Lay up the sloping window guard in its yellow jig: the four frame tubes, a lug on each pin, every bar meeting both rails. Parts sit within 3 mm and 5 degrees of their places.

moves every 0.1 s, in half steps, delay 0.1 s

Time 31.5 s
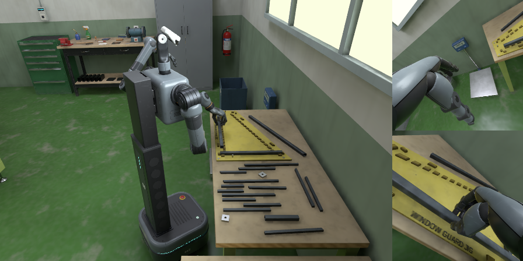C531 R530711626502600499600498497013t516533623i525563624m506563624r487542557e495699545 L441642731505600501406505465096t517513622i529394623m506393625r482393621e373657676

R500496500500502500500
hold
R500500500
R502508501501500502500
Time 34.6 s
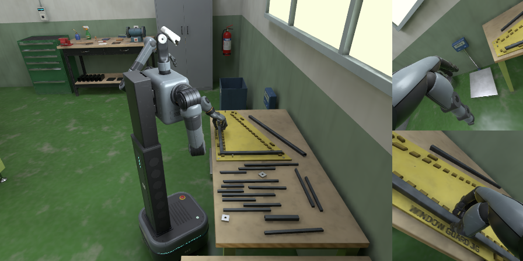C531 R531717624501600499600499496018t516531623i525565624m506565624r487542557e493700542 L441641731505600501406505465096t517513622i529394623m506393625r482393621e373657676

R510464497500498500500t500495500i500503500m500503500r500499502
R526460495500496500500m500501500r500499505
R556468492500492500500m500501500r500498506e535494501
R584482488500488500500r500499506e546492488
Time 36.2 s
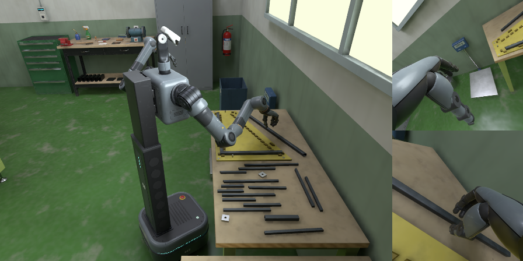C531 R616711613503600501592497538026t516526623i525568625m506568624r487540567e532683538 L441641731505600501406505465096t517513622i529394623m506393625r482393621e373657676

R528524495
R508518498
R500510500
hold
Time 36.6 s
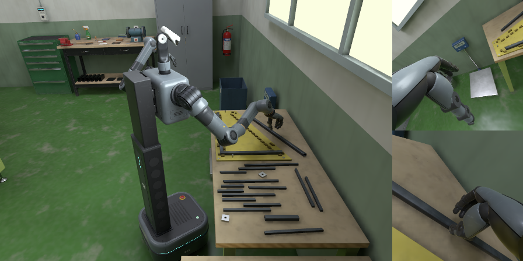C531 R619714613504600502592496540026t516526623i525568625m506568624r487540567e533682538 L441641731505600501406505465096t517513622i529394623m506393625r482393621e373657676

hold
hold
R500508500
R501516502
R502524499 L502500499
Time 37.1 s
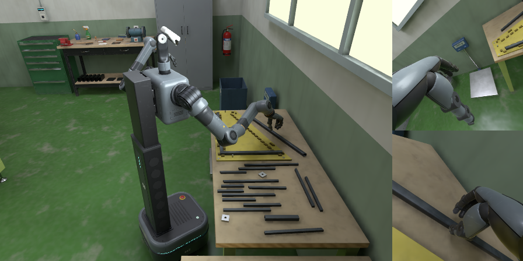C531 R619716613504600502592495540026t516526623i525568625m506568624r487540567e533683538 L440641731505600501406505465096t517513622i529394623m506393625r482393621e373657676

R502524499
R499524498
R500518500
R499512498
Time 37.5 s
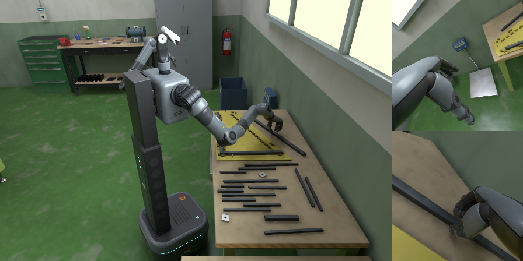C531 R619721613504600502592495540026t516526623i525568625m506568624r487540567e532684539 L441642731505600501406505465096t517513622i529394623m506393625r482393621e373657676

hold
R500500500
hold
hold
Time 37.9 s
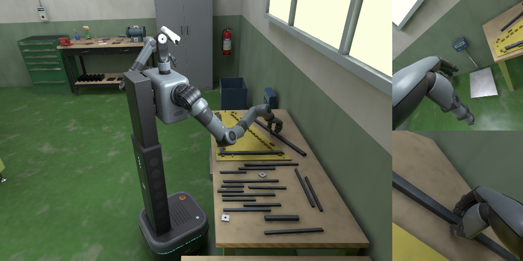C531 R619722613504600502592495540026t516526623i525568625m506568624r487540567e532684539 L441641731505600501406505465096t517513622i529394623m506393625r482393621e373657676

hold
R501500502 L498500501
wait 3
R500500500t501504500i500496500m500495500
R500502500
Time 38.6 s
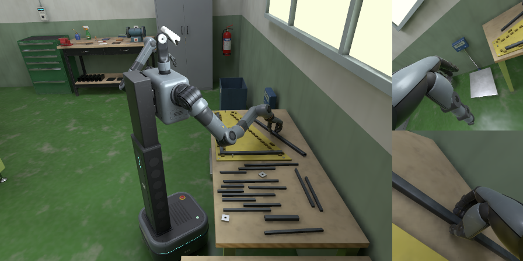C531 R620722613504600502592495540024t516527623i525567625m506567624r487540567e532684539 L441642731505600501406505465096t517513622i529394623m506393625r482393621e373657676

Rt500504500i500495500m500495500
Rt500503500i500495500m500495500
Rt500498500i500495500m500501500
Rt501512497i500494498m500494497r500500499
Rt503526490i499488495m500488494r500500497
R499500498t505536483i499483492m500483491
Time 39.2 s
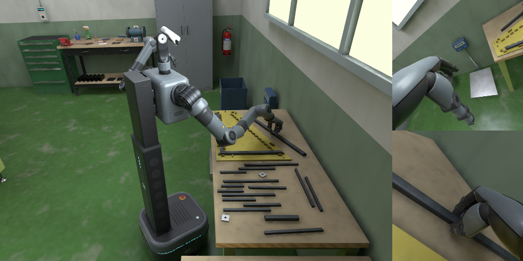C531 R620722613504600502592495540015t517530623i525562625m506562624r487540566e532684539 L441642731505600501406505465096t517513622i529394623m506393625r482393621e373657676

R499494498i499483493m500483492r500500497
R501488498t505534484i499482493r500500497
R502476499m500482492r500500497
R500464500r500500497 L499498498
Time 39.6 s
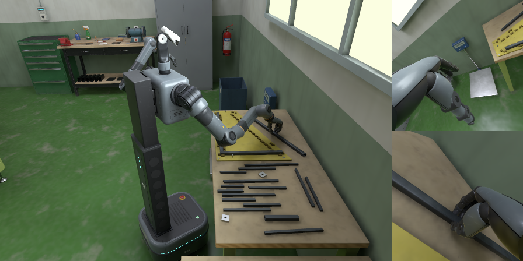C531 R620721613504600502592496540014t517532623i525562624m506562624r487540562e532683539 L441642731505600501406505465096t517513622i529394623m506393625r482393621e373657676

R498462501
R498464501r500501497
R499476502
L498500501
